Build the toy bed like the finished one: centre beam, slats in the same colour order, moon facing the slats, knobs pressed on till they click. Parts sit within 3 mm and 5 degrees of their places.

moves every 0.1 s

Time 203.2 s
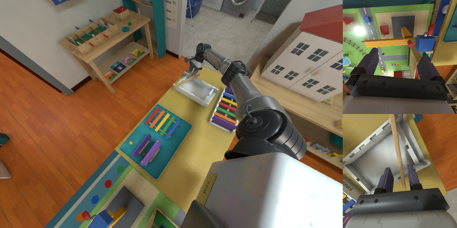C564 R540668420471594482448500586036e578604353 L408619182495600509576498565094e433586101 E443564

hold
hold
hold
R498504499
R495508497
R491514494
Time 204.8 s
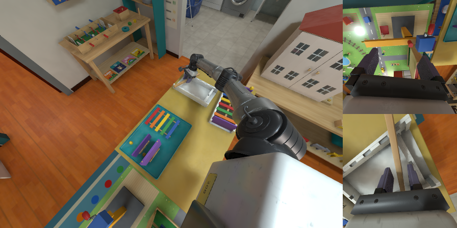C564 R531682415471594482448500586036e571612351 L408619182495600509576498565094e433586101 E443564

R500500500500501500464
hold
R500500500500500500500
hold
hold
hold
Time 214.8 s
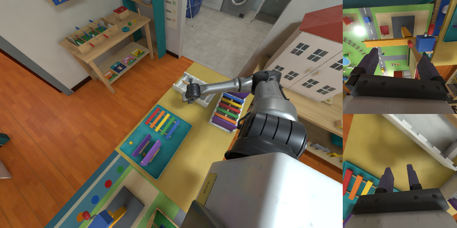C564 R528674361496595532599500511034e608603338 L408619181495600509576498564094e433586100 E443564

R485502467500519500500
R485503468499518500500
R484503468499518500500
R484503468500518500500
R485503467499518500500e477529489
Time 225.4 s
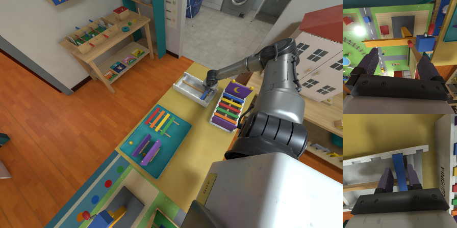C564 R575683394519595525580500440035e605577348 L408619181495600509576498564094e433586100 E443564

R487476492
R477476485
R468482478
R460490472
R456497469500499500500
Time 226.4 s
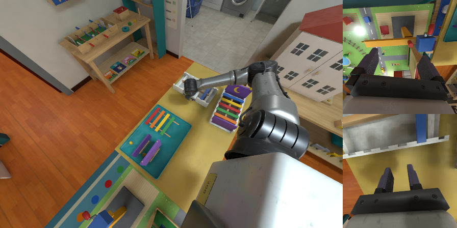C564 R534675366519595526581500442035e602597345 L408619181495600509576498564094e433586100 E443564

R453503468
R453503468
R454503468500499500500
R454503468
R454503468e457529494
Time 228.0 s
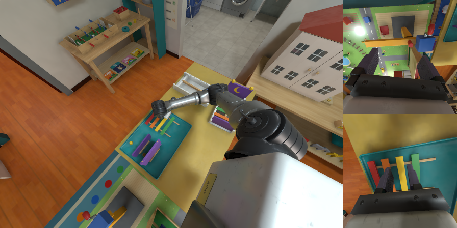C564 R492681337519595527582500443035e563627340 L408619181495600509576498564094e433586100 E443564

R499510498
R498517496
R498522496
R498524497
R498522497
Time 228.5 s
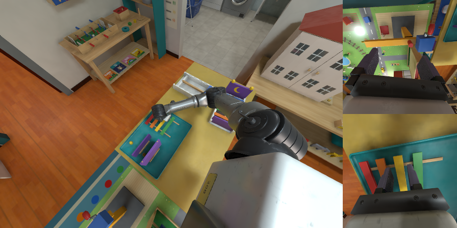C564 R491690337519595527582500443035e561631338 L408619182495600509576498565094e433586101 E443564

R499515498
R500508499
R500503501500501500500
hold
hold
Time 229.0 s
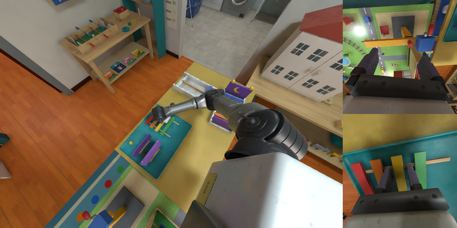C564 R491695335519595526582500442035e560632335 L408619181495600509576498564094e433586100 E443564

R500500500500500500465
hold
hold
hold
hold
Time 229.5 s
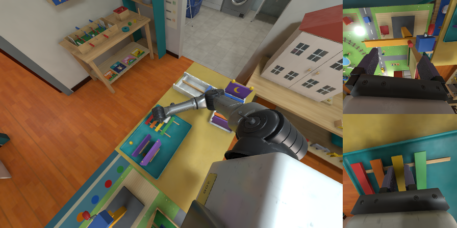C564 R491695335519595526582500442022e561632335 L408619181495600509576498564094e433586100 E443564

hold
hold
hold
R501495501
R503490503
R508484507500500501500
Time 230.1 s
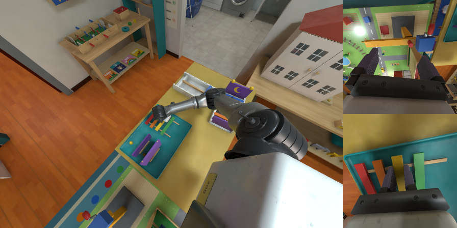C564 R491692337519595527582500443021e561631338 L408619182495600509576498565094e433586101 E443564

R514481512
R523481520501500501500
R530484527501500502500
R535489531
R537492533501501502500
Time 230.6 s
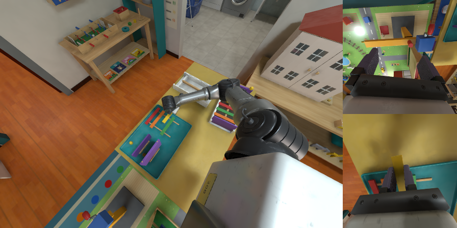C564 R506684349516595528582503442021e576621343 L408619181495599509576498564094e433586100 E443564

R538494534501501503500
R538494534501500503500
R539494534501500502500
R538494534501501502500
R538494534501501502500
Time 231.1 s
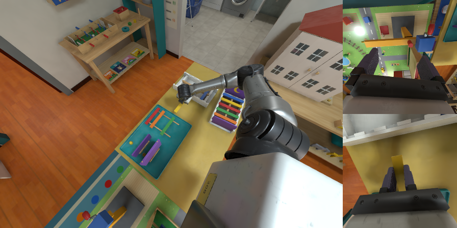C564 R527681367512595529581508441021e593603347 L408619181495600509576498564094e433586100 E443564

R538493534501500502500
R539493535501500502500
R538494535501501503500
R538494534502501503500
R538494533
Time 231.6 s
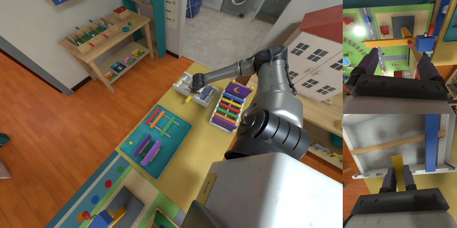C564 R547677387508595532580513441021e602583350 L408619182495600509576498565094e433586101 E443564

R537495533501500502500
R535496532501501502500
R531500528501501502500
R525504521
R517508514501500501500
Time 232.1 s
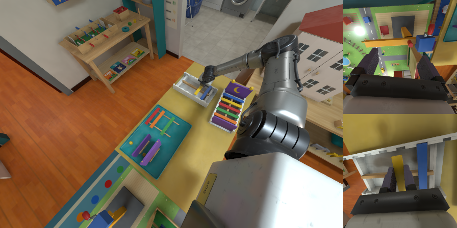C564 R564677402505594533579516441021e604574350 L408619182495600509576498565094e433586101 E443564

R511510509
R505509504
R501507501
hold
hold
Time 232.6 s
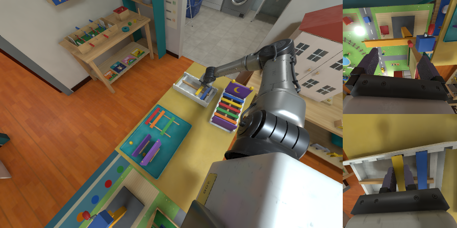C564 R566681403505594533579517441021e604577350 L408619182495600509576498565094e433586101 E443564

hold
R500501500
R500503499
R499505499
R499506499
R499506500
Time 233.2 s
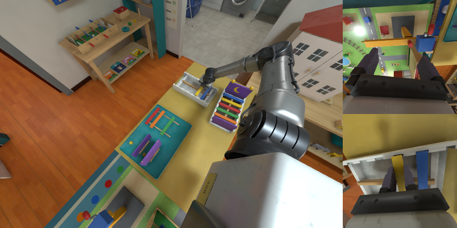C564 R565683403505594533579517441021e604579350 L408619182495600509576498565094e433586101 E443564

R500505500
R501503501
R501502502501500499500
R501501501502500499500
R501501500502500498500
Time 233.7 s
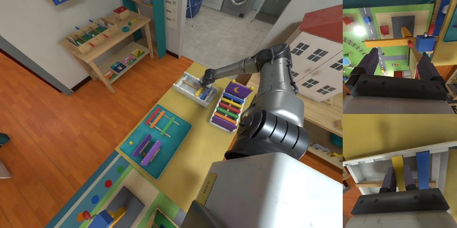C564 R565685403506593535579517441021e604581350 L408619182495600509576498565094e433586101 E443564

R501501499500500498500
R501501499498500497500
R501501499496500494500
R500503499495500492500
R499503500494500492500
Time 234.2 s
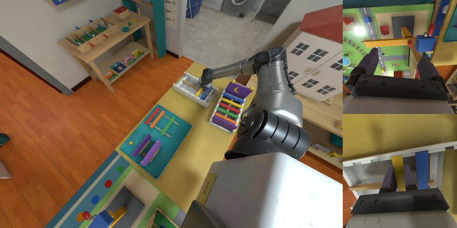C564 R566686401515594529580505440021e603585348 L408619181495600509576498564094e433586100 E443564

R499503500495500494500
R499501500498500497500
R499501500499500499500
R500501500
hold
R500501500500500500514
hold
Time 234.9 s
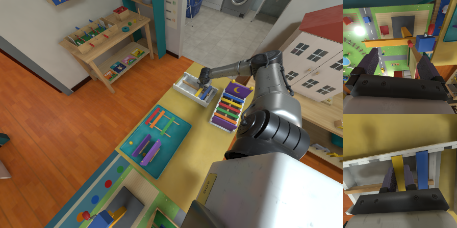C564 R566686402520595526580499440021e602588348 L408619181495600509576498564094e433586100 E443564

hold
hold
hold
hold
hold
hold
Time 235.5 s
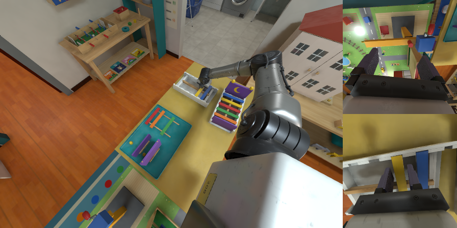C564 R566686403520595526580499440035e601588349 L408619182495600509576498565094e433586101 E443564

R499495500
R498489499
R494481497
R488476494
R478476488
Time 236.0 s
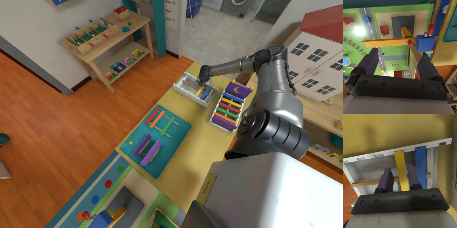C564 R563679402520594526580500440035e602582350 L408619182495600509576498565094e433586101 E443564

R469481482
R461490478500499500500
R456497476e489519502
R454501474
R453501475
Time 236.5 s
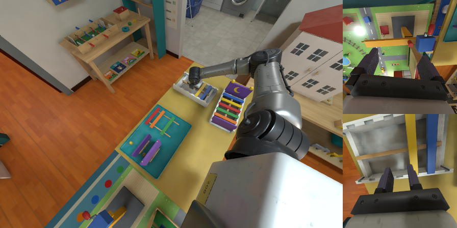C564 R543674389520594526581500441035e598588350 L408619181495600509576498564094e433586100 E443564

R453502474501499500500
R453502474
R454503474
R453503474
R453503474
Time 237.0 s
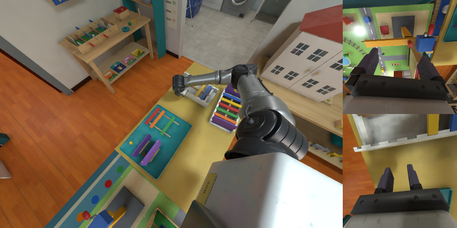C564 R517675375520594527581500442035e585606349 L408619181495600509576498564094e433587100 E443564

R453502474500499499500
R454502475
R454503474
R454503474501500500500
R455503474
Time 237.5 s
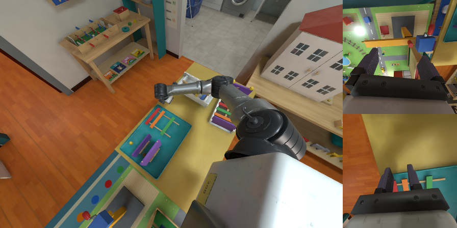C564 R492676361520594528582500442035e564620345 L408619181495600509576498564094e433587100 E443564

R457504476e459512492
R462506480500499500500e462503496
R472508485e471502496
R481510490
R490509494
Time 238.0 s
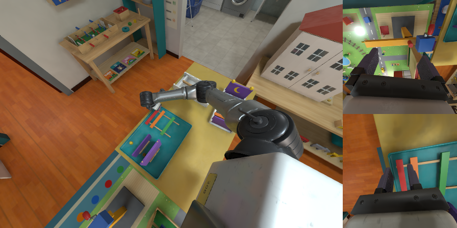C564 R474680351520594529582500443035e546624342 L408619181495600509576498564094e433587100 E443564

R496506497
R499503499
hold
hold
R500504499
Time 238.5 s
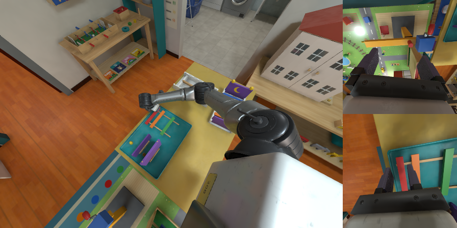C564 R473681352520594529582500443035e544625342 L408619182495600509576498565094e433586101 E443564

R499510499
R498517498
R498523497
R498524497
R499522497
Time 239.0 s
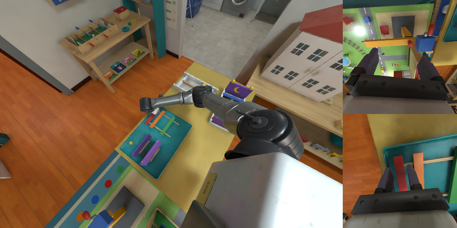C564 R472692350520594528582500443035e542628339 L408619182495600509576498565094e433586101 E443564

R499515499
R499508500
R500503500
hold
R501500500501500500465
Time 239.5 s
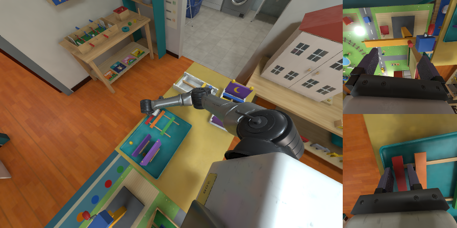C564 R472695350520594529582500443035e541630337 L408619182495600509576498565094e433586101 E443564

R500500500
hold
hold
hold
hold
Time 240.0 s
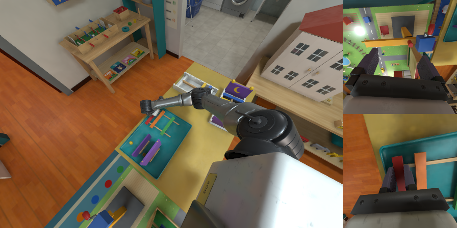C564 R472695350520593529582500443021e541630337 L408619182495600509576498565094e433586101 E443564

hold
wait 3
R502495501
R504490503
R509484507
R516481512500501501500
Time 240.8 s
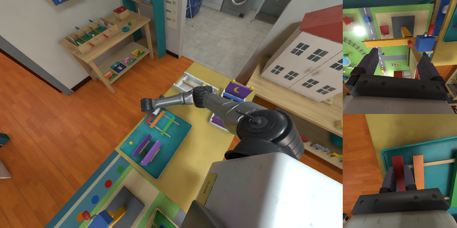C564 R473691351520593529582500443021e544628339 L408619182495600509576498565094e433586101 E443564

R525481519500501502500
R533484524
R539488528501500502500
R541492530
R543494530501501502500
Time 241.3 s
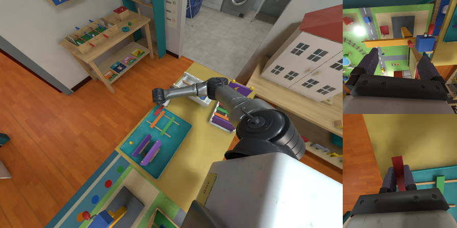C564 R491683364517594530582504443021e563620347 L408619182495599509576498565094e433586101 E443564

R543494531501501503500
R543494531501500503500
R543494531501500502500
R542494531501501502500
R542494531501501502500
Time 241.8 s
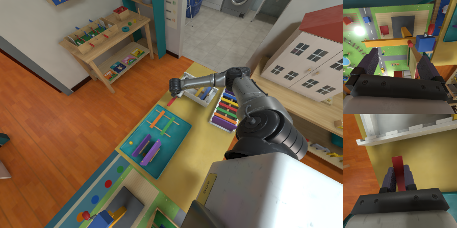C564 R514680381513594532581509442021e583606351 L408619182495600509576498565094e433586101 E443564

R543494531501500502500
R543494531502500502500
R543494531502501503500
R543494530
R542494530501500502500
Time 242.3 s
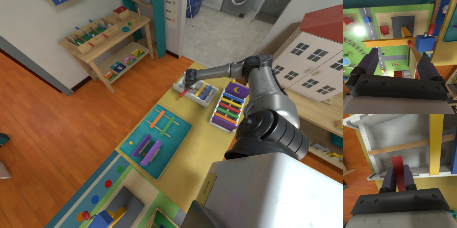C564 R538677397509594534580513441021e596591351 L408619182495600509576498565094e433586101 E443564

R539496529501500502500
R534500525501501502500
R529504520501501502500
R520508513
R512510508
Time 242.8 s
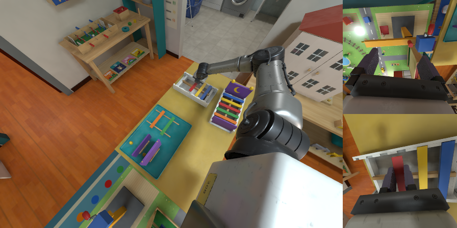C564 R555678410506593535579517441021e600584351 L408619182495600509576498565094e433586101 E443564

R505509504
R502507501
hold
hold
hold
R499501500
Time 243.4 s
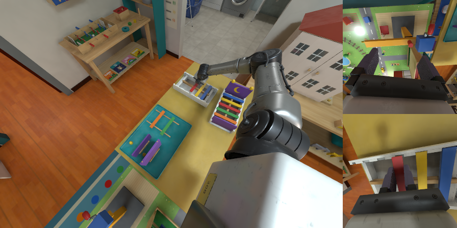C564 R556681411506593536579517441021e600587351 L408619182495600509576498565094e433586101 E443564

R499504500
R499505500
R500505500
R500505500
R500506500
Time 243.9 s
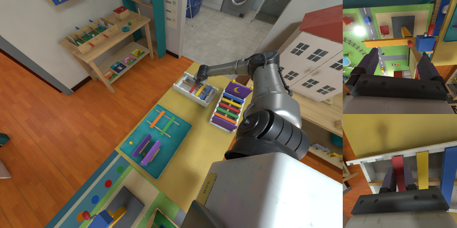C564 R556683411506593536579517441021e599589350 L408619182495600509576498565094e433586101 E443564

R500504501501500500500
R501502501
R501501501502500499500e497498502
R501501500502500498500e497499502
R501500500501500498500
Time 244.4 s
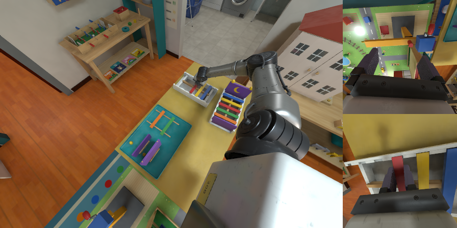C564 R557685410508592538579518441021e599590349 L408620181495600509576498564094e433586100 E443564

R501501499498500497500
R500501499495500494500
R499502499494500492500
R499503500495500492500
R500503500496500493500
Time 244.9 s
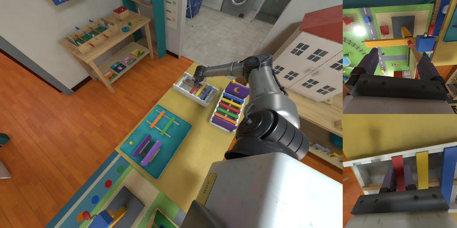C564 R557686409518593531580505441021e595594349 L408619181495600509576498564094e433586100 E443564

R500501500497500496500
R500501500
hold
hold
R500501500500500500514
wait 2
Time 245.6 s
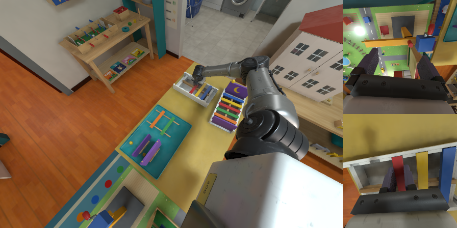C564 R557686409521593529580500440021e594595350 L408620181495600509576498564094e433586100 E443564

hold
hold
hold
hold
hold
R499495499
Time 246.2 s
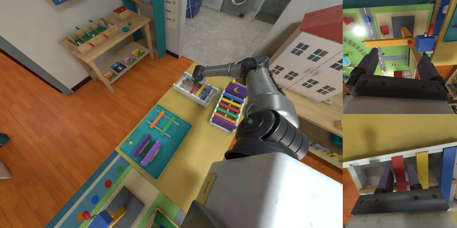C564 R557686409521593529580500440035e594595350 L408619181495600509576498564094e433586100 E443564

R497490497
R494484492
R490481485
R484482476
R478487468499500501500
